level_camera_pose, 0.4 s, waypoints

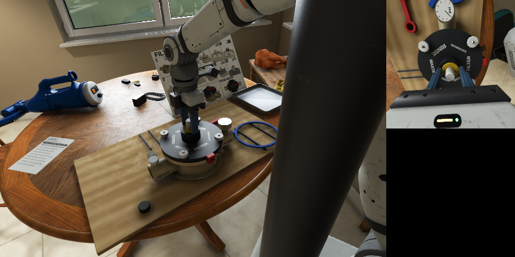R -46 371 549, -1 100 0, 53 1 -85, 43. Base. Camera 529, -6 57 82, 100 10 0
R489593387499600500553501415043 B500500500

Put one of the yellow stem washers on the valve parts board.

R487579390499600500553501415032
